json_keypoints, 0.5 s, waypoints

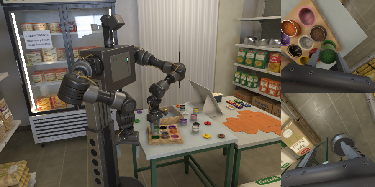R 400 -381 176, 0 0 -100, -93 -37 0, 80. L 339 49 99, 0 0 -100, -30 -96 0, 51. Camera 913 -1105 786, -48 82 -31, 87 49 -5
{"right": {"points": [400.4, -381.6, 296.3, 447.1, -362.8, 176.3, 353.9, -399.8, 176.2]}, "left": {"points": [338.7, 48.8, 218.8, 328.4, 15.0, 98.8, 349.3, 82.8, 98.9]}}

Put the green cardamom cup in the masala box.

{"right": {"points": [400.6, -380.8, 296.4, 447.2, -362.2, 176.5, 354.0, -399.1, 176.4]}, "left": {"points": [338.9, 48.9, 213.4, 329.9, 19.7, 93.3, 348.1, 78.3, 93.4]}}
